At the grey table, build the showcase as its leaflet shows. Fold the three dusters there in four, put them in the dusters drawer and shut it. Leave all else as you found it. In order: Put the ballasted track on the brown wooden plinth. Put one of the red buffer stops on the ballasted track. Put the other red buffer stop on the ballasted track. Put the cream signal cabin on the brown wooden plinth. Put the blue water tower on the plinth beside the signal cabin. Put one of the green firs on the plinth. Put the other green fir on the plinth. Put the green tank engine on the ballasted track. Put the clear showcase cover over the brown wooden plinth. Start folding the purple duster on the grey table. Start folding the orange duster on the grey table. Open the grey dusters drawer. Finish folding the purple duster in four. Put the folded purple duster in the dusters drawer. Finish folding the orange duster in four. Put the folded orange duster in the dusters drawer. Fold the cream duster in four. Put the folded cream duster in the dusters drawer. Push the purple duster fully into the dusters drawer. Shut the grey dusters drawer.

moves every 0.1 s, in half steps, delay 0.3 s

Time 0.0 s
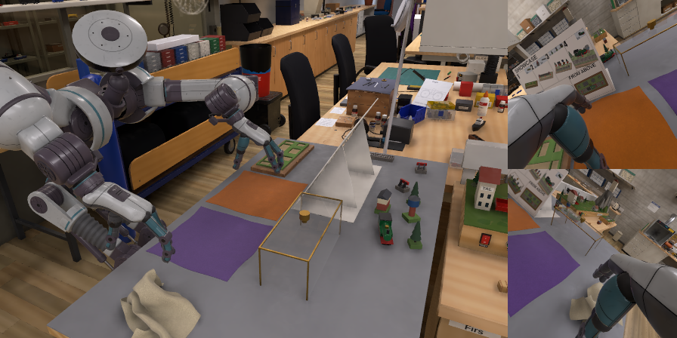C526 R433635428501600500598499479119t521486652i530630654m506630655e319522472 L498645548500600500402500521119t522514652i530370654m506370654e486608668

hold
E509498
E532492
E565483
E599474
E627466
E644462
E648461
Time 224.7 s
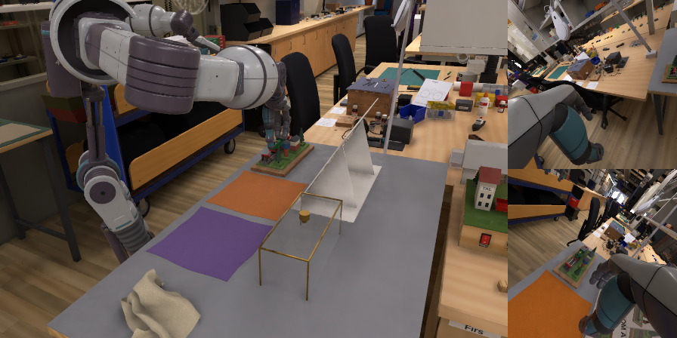C526 R515616534500600500538500592072t522511654i533604655m509604655e458536412 L447598712500600500410500455035t521480653i521404655m509446593e310536724

R511498409500496502500t500502500i500499500e432498471
R513496409t500500499e438500477
R511500409498496500500t500502500i500498500m500499500e443498482
R513494411500496500500t500502500m500498500e443498482
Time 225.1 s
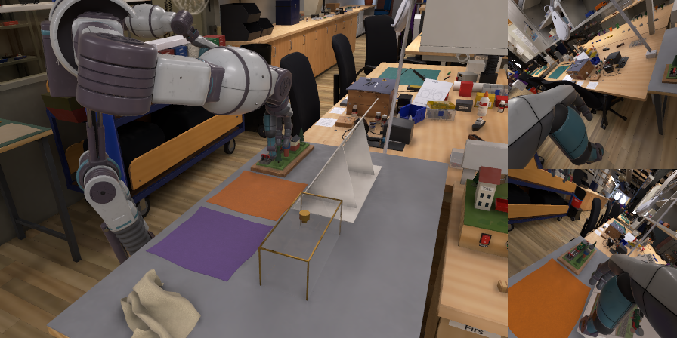C526 R517615515500600500535500594068t521513654i533603655m509602655e443535405 L447598712500600500410500455035t521480653i521404655m509446593e310536724

R513496411500496500500t500501500i500499500e447500484
R511498409m500499500
R513498409498496502500t500504500i500498500m500498500
R513496409498496502500t500501500i500499500
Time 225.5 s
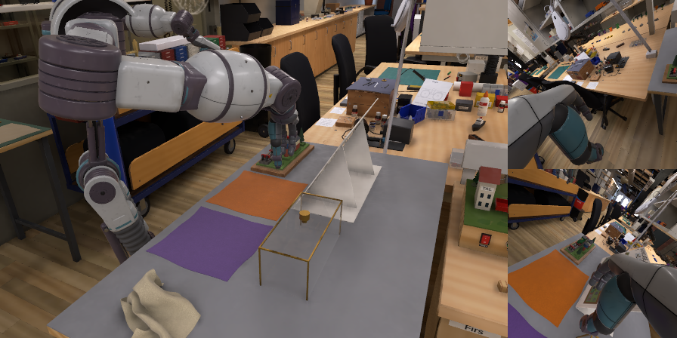C526 R519614499500600501533499594066t521515653i533601655m509601655e431534401 L447598712500600500410500455035t521480653i521404655m509446593e310536724

R515498409498496500500t500501500
R515500409498496500500t500504500i500497500m500497500e470508494
R517508413t500502500m500499500
R520518417t500503500i500498500m500498500
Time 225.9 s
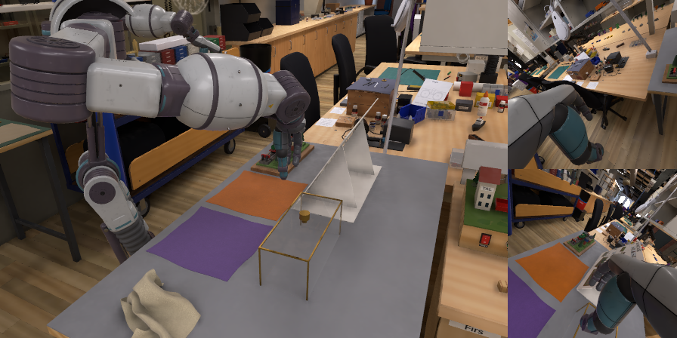C526 R522614478500600500530500595063t521516653i533600655m509599655e423534399 L447598712500600500410500455035t521480653i521404655m509446593e310536724

R524528424t500501500i500499500
R525530432t500502500i500499500m500498500
R522528448t500505499i500497499m500497499
R515522461t500501500i500499500m500500499
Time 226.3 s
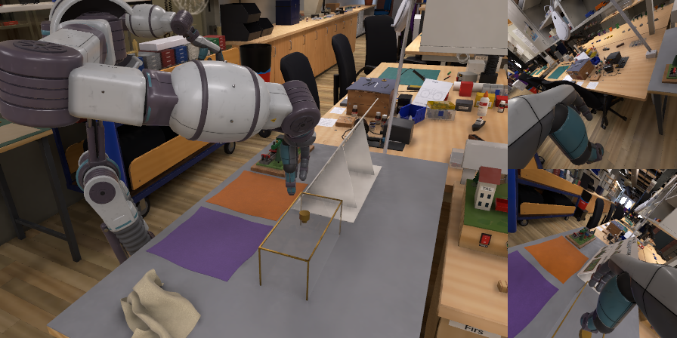C526 R526617461500600500529500596057t522519653i533598655m509597655e420536398 L447598712500600500410500455035t521480653i521404655m509446593e310536724

R508510479t500499500m500501500
hold
hold
hold
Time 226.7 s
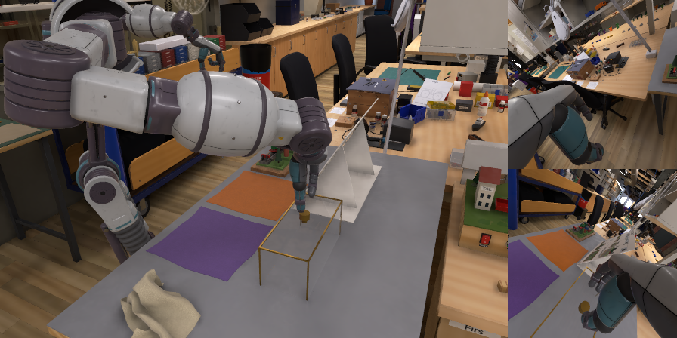C526 R529621454500600500529500596055t521521653i533596655m509596654e422536399 L447598712500600500410500455035t521480653i521404655m509446593e310536724

R502508502t500501500i500499500m500499500
R502518500t500503500i500498500m500498500
R502528500502498500500t500501500m500499500
R500532500t500504500i500496500m500496500e510510503
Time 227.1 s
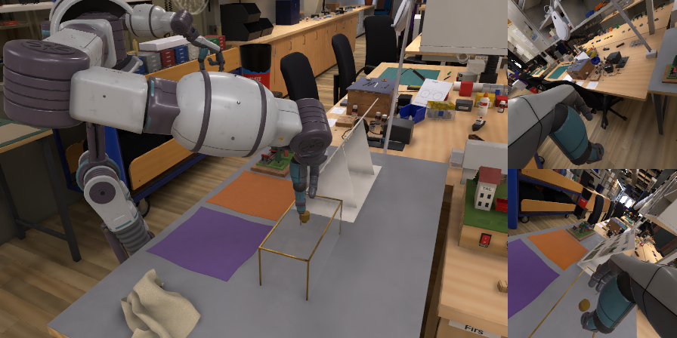C526 R529622454500600499529501596055t521520653i533596655m509596654e422536399 L447598712500600500410500455035t521480653i521404655m509446593e310536724

R500534500t500504500i500495500m500495500e510510503
R500536500t500504500i500495500m500495500e510506503
R500528502t500504500i500496500m500496500
R500522502t500501500i500499500m500499500
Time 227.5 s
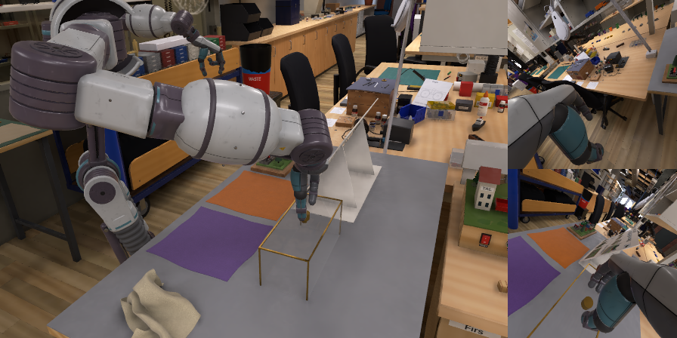C526 R529629454500600500528500596046t522524653i533591655m509591654e424537399 L447598712500600500410500455035t521480653i521404655m509446593e310536724

R500512500t500505499i500497499m500497499
Rt500501500i500499500m500499500
Rt500502500i500498500m500499500
Rt500499500i500501500m500501500
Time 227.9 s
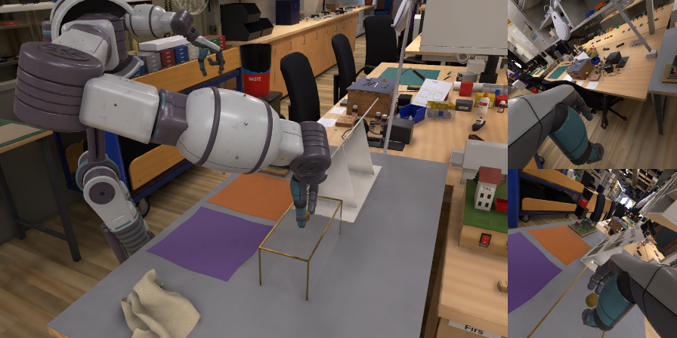C526 R529633454500600500528500596041t522527653i533588655m509589654e426537400 L447598712500600500410500455035t521480653i521404655m509446593e310536724

Ri500499500m500499500
Rt500503500i500496500m500496500
hold
Ri500496500m500496500
Rt499503500i500496500m500496500
Rt499503500i501496500m500496500
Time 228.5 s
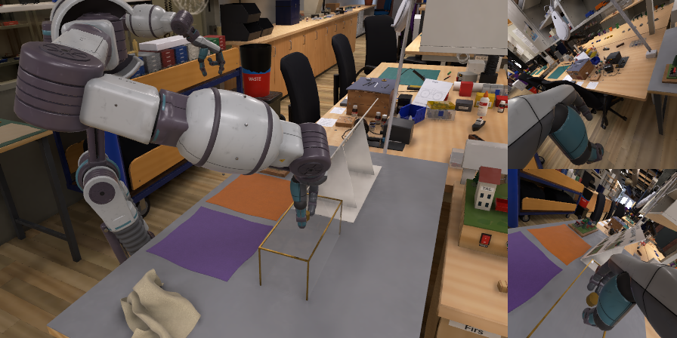C526 R529633454500600500528500596034t522530653i533584654m509585654e426537400 L447598712500600500410500455035t521480653i521404655m509446593e310536724

Rt500503500i500495500m500496500
Rt500503500i500495500m500496500
Rt500504500i500495500m500496500
Ri500495500m500496500
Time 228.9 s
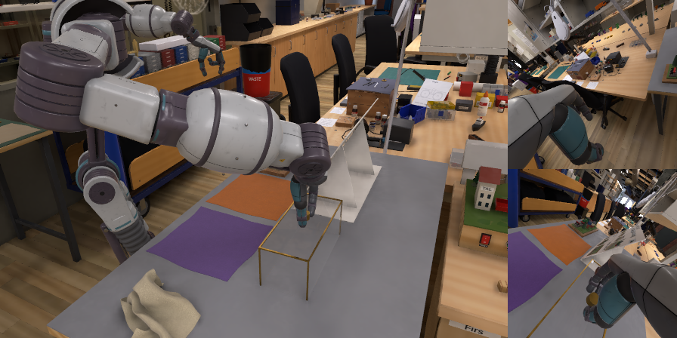C526 R529633454500600500528500596026t521533653i534579655m509580654e426537400 L447598712500600500410500455035t521480653i521404655m509446593e310536724

Rt500501500i500495500m500496500
Rt500498500i500499500m500495500
Rt500505499i500498499m500499499
Rt501515496i499494497m500496497
